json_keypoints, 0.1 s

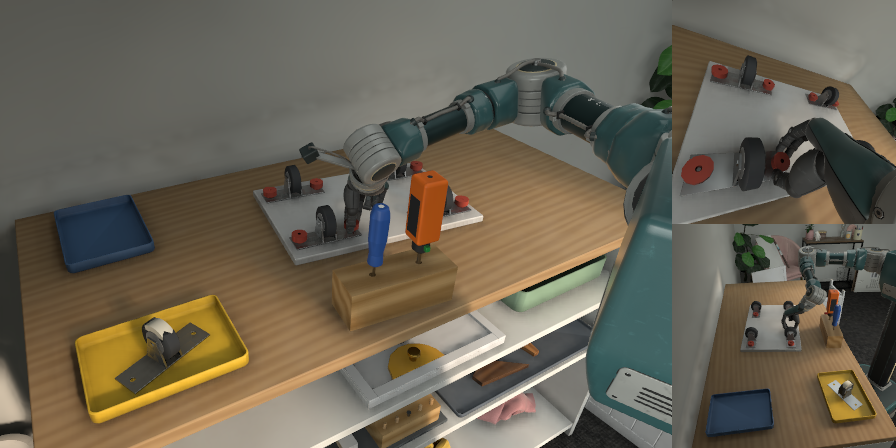R 550 -211 38, 9 5 -99, 44 -90 -1, 22, tips 15 29 124, 24 66 125, 6 67 125, -10 42 57, -22 41 52. Base. Camera 128 501 557, 46 -71 -54, -83 -55 3
{"arm": {"points": [539.0, -217.3, 157.2, 540.7, -191.9, 38.0, 559.2, -230.1, 37.7], "thumb": [14.8, 28.9, 123.8], "index": [24.2, 66.0, 125.2], "middle": [6.0, 66.6, 124.8], "ring": [-9.8, 41.5, 56.5], "little": [-21.8, 41.1, 51.6]}, "base": [0.0, 0.0, 0.000]}

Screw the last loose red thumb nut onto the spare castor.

{"arm": {"points": [539.7, -211.1, 157.7, 549.7, -196.3, 38.2, 552.4, -224.9, 38.3], "thumb": [15.8, 30.9, 123.3], "index": [23.7, 65.6, 124.7], "middle": [6.1, 66.2, 124.3], "ring": [-9.9, 41.3, 56.9], "little": [-21.8, 42.1, 51.3]}, "base": [0.1, 0.0, 0.000]}
